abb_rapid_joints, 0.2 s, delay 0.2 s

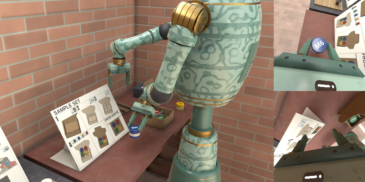R joints 66 -2 -89 60 95 -96 -51, 462 34 281, 3 -2 -100, -58 -82 0, 85. L joints 15 5 -63 72 49 -151 23, 277 173 137, 6 75 -66, 100 -8 0, 53. Torso joints 577. Base. Camera -297 1161 784, 46 -81 -37, -86 -50 1
T_ROB_R: MoveAbsJ [66.3,-1.9,-88.8,60.0,95.0,-96.2,-51.4], vmax, fine, tool0;
T_ROB_R: g_MoveTo 85.1;
T_ROB_L: MoveAbsJ [14.9,4.9,-62.7,71.8,48.6,-150.7,23.2], vmax, fine, tool0;
T_ROB_L: g_MoveTo 53.2;
Set_torso [577.1];
Set_base [0.0,0.0,0.0];

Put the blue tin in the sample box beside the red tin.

T_ROB_R: MoveAbsJ [66.3,-1.5,-88.8,60.7,95.0,-96.1,-51.3], vmax, fine, tool0;
T_ROB_L: MoveAbsJ [14.8,4.5,-62.6,71.6,48.6,-151.1,23.4], vmax, fine, tool0;
T_ROB_L: g_MoveTo 43.2;
Set_base [1.1,-4.4,-1.9];
